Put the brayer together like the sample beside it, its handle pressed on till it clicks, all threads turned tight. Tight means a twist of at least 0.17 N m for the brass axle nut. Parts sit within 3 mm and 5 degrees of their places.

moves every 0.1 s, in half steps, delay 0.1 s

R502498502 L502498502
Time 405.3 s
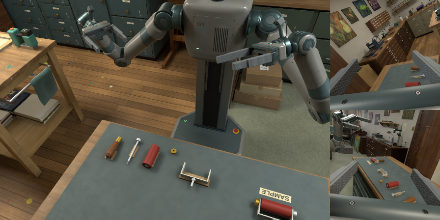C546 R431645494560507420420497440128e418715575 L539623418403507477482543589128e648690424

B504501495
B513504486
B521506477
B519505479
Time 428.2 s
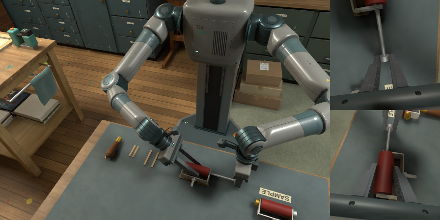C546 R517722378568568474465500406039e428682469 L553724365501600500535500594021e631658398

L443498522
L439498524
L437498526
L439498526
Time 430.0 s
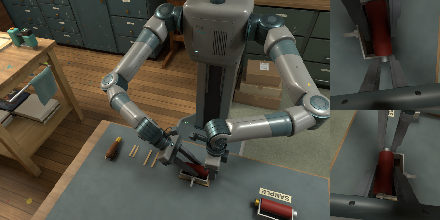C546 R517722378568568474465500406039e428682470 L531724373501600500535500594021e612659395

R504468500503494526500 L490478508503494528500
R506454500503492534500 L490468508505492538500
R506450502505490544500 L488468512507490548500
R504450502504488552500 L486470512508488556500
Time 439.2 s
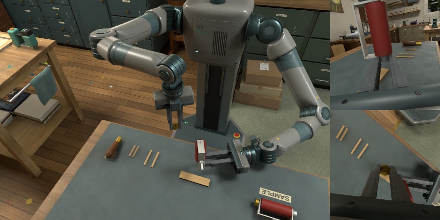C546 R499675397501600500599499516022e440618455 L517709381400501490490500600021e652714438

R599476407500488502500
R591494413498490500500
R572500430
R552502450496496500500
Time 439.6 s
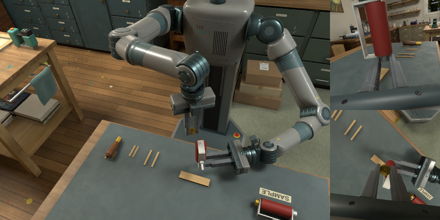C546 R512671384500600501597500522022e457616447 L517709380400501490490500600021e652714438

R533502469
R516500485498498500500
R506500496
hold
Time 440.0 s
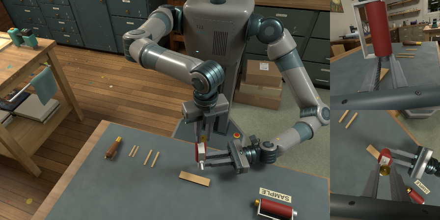C546 R519671377500600500597500524022e468617444 L517709380400501490490500600021e652714438

hold
hold
R496504508
R492510514500500498500
R489518520500500496500
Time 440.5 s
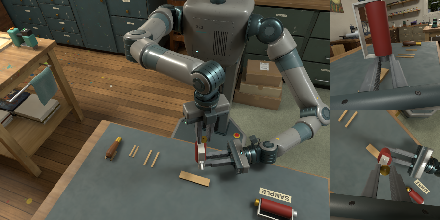C546 R520671377500600500597500525022e468617444 L517709380400501490490500600021e652714438

R487520522
R489518518
R494514514502500498500
R498512508
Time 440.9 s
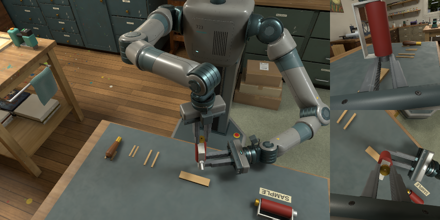C546 R518675380502600500597498525022e463619445 L517709380400501490490500600021e652714438

R498510506
R498510504
R498508504
R498506504
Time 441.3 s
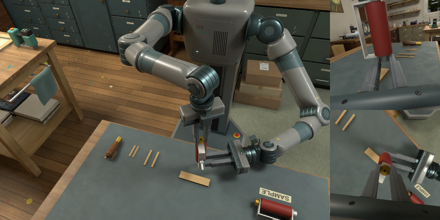C546 R518677380502600501597498525022e462620445 L517709380400501490490500600021e652714438

hold
hold
hold
R498500504500546500500e504492500
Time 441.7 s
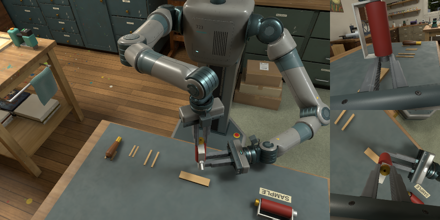C546 R518677380502600501597497525022e462621445 L517710380400501490490500600021e652714438

R498500504500590502500
R498500504502630502500
R500500504502644502500
R500500504502650502500
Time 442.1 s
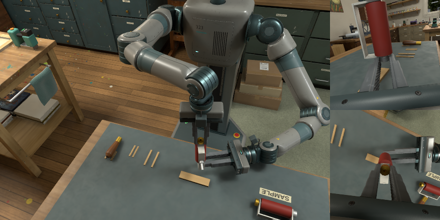C546 R518677380502600501598498480022e462619445 L517710380400501490490500600021e652714438

R500502504502650502500
R498502504502652502500
R498502504502652502500
R498500502502652500500
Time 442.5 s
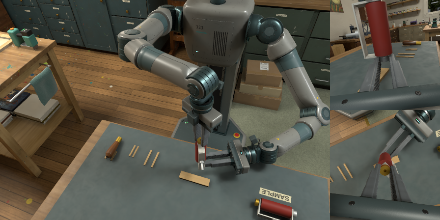C546 R518677380502600501553500415022e462617446 L517710380400501490490500600021e652714438

R500500502502652500500
R500502502502652500500e510482500
R500502504502652502500
R500502504502652502500
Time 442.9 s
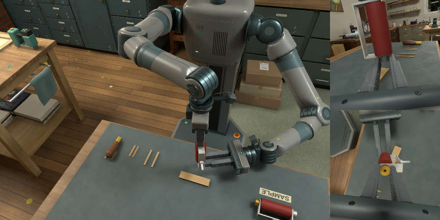C546 R518677380502600501475501403022e463614446 L517710380401501490490499600021e652714438

R500500504502652502500
R498502504502652502500
R498502502502652500500
R498502502502652500500
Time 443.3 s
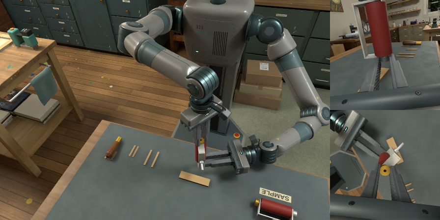C546 R518677380502600501408502461022e464610447 L517710380401501490490499600021e652714438

R500502502502652502500e516476504
R500500504502652502500
R500500504502652502500
R500502504502652502500
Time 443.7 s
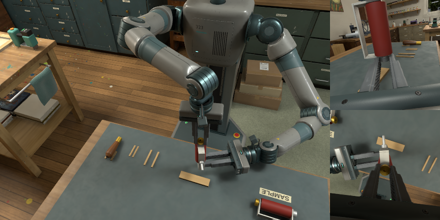C546 R518677380502600501409502541022e465605448 L517710380400501490490500600021e652714438

R498502502502652502500
R498502502502652502500
R498502502502644502500
R500500502502606502500
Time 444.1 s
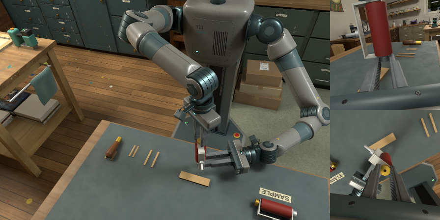C546 R518678380502600501458500591022e467602449 L517710380401502490490500600021e652714438

R500500504500562502500
hold
R498502504
hold
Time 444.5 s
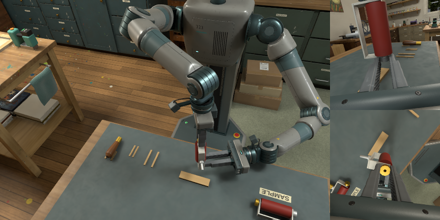C546 R518677380502600501492499600022e468600450 L517710380400501490490500600021e652714438

hold
R498502502498456500510
R498502502496410500500
R500500502496370500500
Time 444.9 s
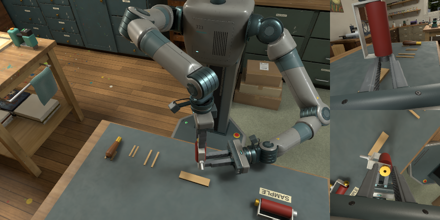C546 R518678380502600501484499599032e468600450 L517709380400501490490500600021e652714438

R500496504496356498500e492528490
R500498504496352498500
R498496504496350500500
R500498504496350500500
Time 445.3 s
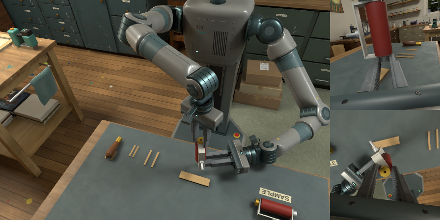C546 R518678380502600501420502560032e466604449 L517709380400501490490500600021e652714438

R498498504496348500500
R498498504496350500500
R498498504496350498500
R500498504496350498500
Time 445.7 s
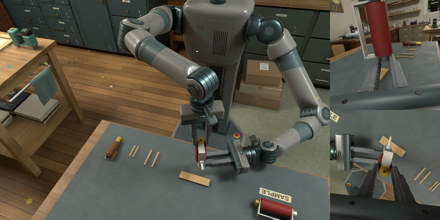C546 R518678380502600501402502483032e464608448 L517709380400501490490500600021e652714438

R500498504496348498500
R500498504496348500500
R498496504496348500500
R498498504496350500500
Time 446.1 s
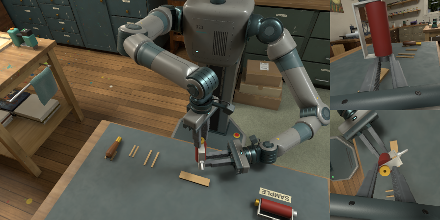C546 R518678380502600500454501411032e462613446 L517709380400501490490500600021e652714438

R498498504498350500500
R500496502496350500500e506516494
R500498504496350500500
R500496504496350500500
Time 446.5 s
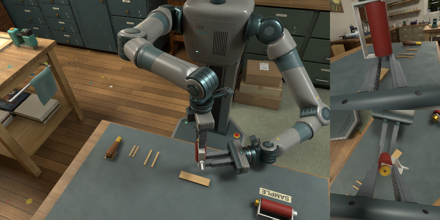C546 R518678380502600500533500406032e462616446 L517709380400501490490500600021e652714438

R498498504496350500500
R498498504498348500500
R498498504498356500500
R500498504498394500500
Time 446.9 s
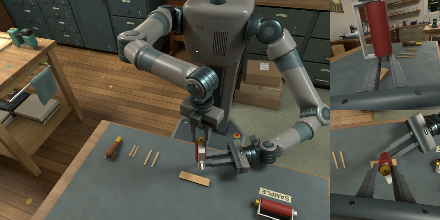C546 R518678380502600500587498451032e462618446 L517709380400501490490500600021e652714438

R500498504498446500482
R498496504500522500500
R498498504502584500500
R498498504502628500500
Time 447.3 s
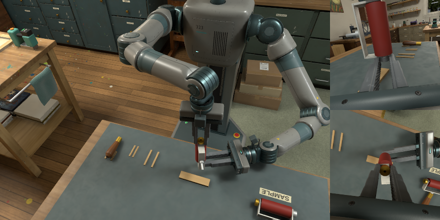C546 R518678380502600501594498467024e462619445 L517709380400501490490500600021e652714438

R498498502504646500500
R500498502504652500500e508482502
R500498504504654500500
R500498504502654502500
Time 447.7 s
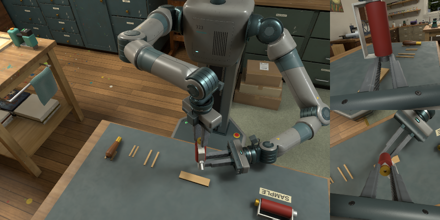C546 R518678380502600501551500414024e462618445 L517709380400501490490499600021e652714438

R498496504502654502500
R498498504502656500500
R498498504502656500500
R498498502502656500500
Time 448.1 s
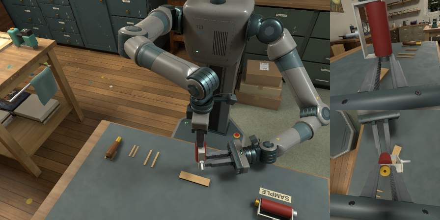C546 R518678380502600501471501404024e463614446 L517709380400501490490500600021e652714438

R500498502502654500500
R500498502502654500500
R500498504502654502500e512476504
R498498504502654502500
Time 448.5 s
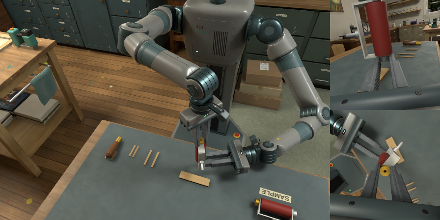C546 R518678380502600501409503458023e463611447 L517709380400501490490499600021e652714438

R498498504502656502500
R498498502502656500500
R498498502502656500500
R500498502502654500500
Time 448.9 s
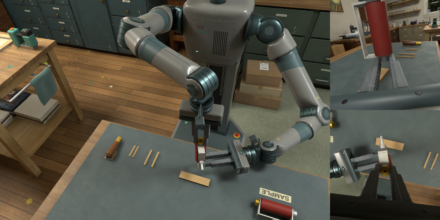C546 R518678380502600501413502549023e465606448 L517709380400501490490500600021e652714438

R500498504504654502500e522470509
R500498504504654502500
R500498504502648502500
R498496502502608500500
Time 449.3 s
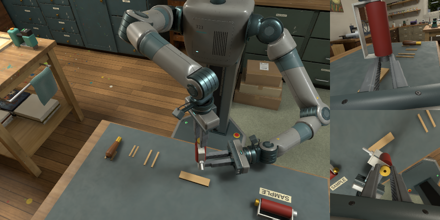C546 R518678380502600501467500595023e467602449 L517709380400501490490500600021e652714438

R498498502500564500500
R498498502
hold
hold
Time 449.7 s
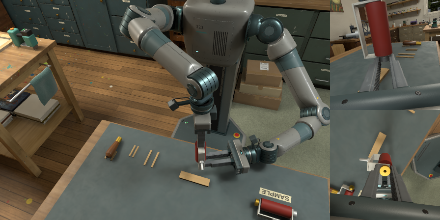C546 R518678380502600501504499600023e469599450 L517709380400501490490500600021e652714438

hold
R498498504498454500510
R498498504496406500508
R498498504496366498500
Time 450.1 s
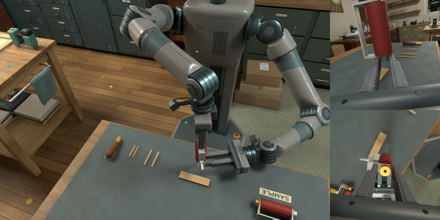C546 R518678380502600501495499600033e469599450 L517709380400501490490500600021e652714438

R498498504496352498500
R498498504496348498500
R500498504496346500500
R500498504496346500500
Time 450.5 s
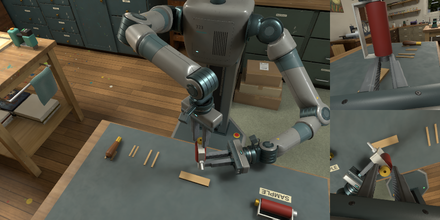C546 R518678380502600501426501567031e466604449 L517709380400501490490500600021e652714438

R500498504496346500500
R498498502496346498500
R498498502496346498500
R498496504496346498500
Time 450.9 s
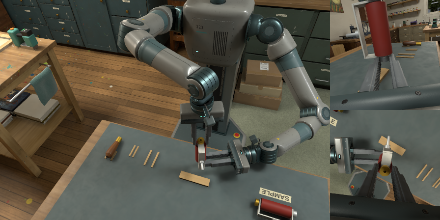C546 R518678380502600501401502490031e464609447 L517709380400501490490500600021e652714438

R500498504496346500500e502522492
R500498504496346500500
R500498504496346500500
R500498504496344500500
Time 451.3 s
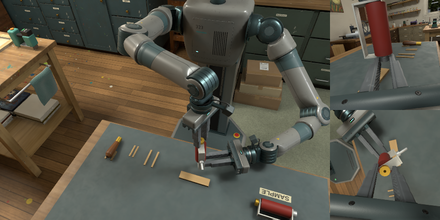C546 R518678380502600500441502419031e463612447 L517709380400501490490500600021e652714438

R498498504496344498500
R498498504496344498500
R498498504498346500500
R498498504496346500500
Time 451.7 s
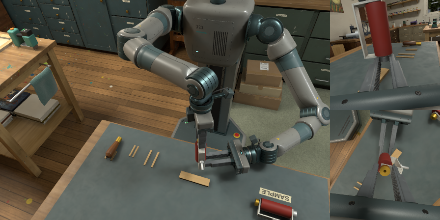C546 R518678380502600500531500405031e462617446 L517709380400501490490500600021e652714438

R500498502496346500500
R500498504496346500500
R498498504496354500500
R500498504498392500500
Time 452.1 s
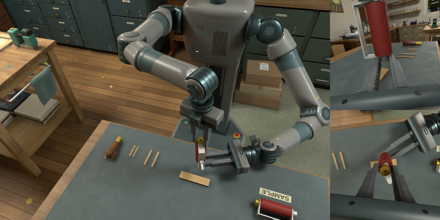C546 R518678380502600500586498449031e462619445 L517709380400501490490500600021e652714438

R498496504498444500482
R500498504500520500500
R500498504502584500500e508486500
R498498504504628500500
